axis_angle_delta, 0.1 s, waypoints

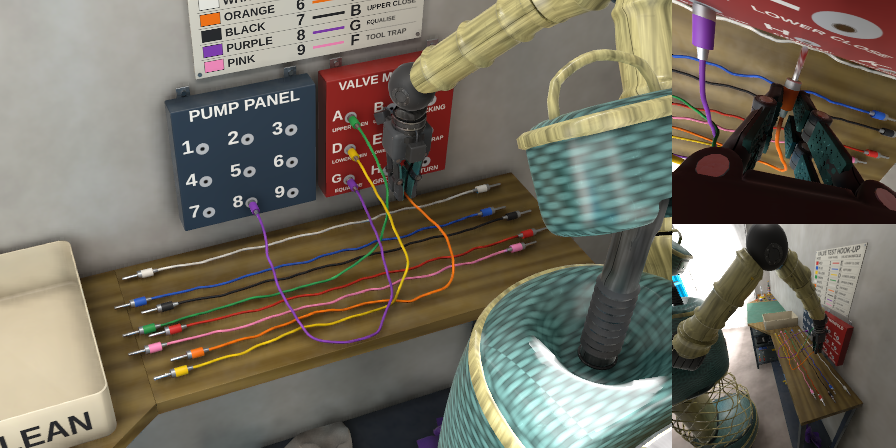R 759 -245 936, 5 -1 -100, -16 -99 0, 14. Base. Camera -369 601 2007, 65 -40 -64, -52 -86 1

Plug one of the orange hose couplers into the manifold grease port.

position: 1.1 -0.2 0.0; gripper: 0.0
base: -0.1 0.0 0.0
